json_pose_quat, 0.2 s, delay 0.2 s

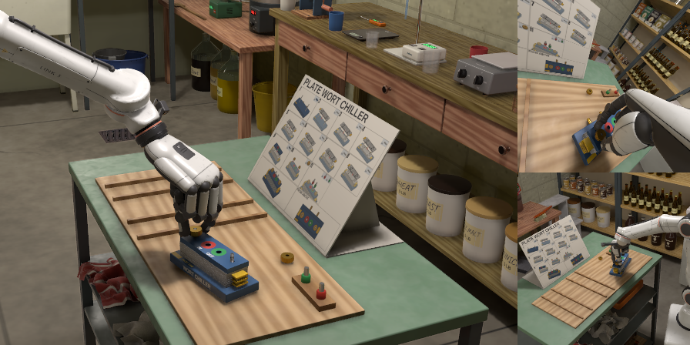R 532 -298 98, -1 0 -100, 38 -92 -1, 0, tips 4 55 177, 37 82 178, 9 63 99, -14 58 88, -31 58 80. Base. Camera -363 -1322 806, 66 63 -40, 70 -72 3
{"arm": {"position": [0.532, -0.298, 0.098], "rotation": [0.003, -0.981, -0.195, 0.006], "gripper": 0.000, "thumb": [0.004, 0.055, 0.177], "index": [0.037, 0.082, 0.178], "middle": [0.009, 0.063, 0.099], "ring": [-0.014, 0.058, 0.088], "little": [-0.031, 0.058, 0.080]}, "base": [0.000, 0.000, 0.000]}

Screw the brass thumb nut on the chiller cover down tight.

{"arm": {"thumb": [0.019, 0.061, 0.174], "index": [0.030, 0.075, 0.174], "middle": [0.009, 0.063, 0.098], "little": [-0.031, 0.058, 0.079]}}
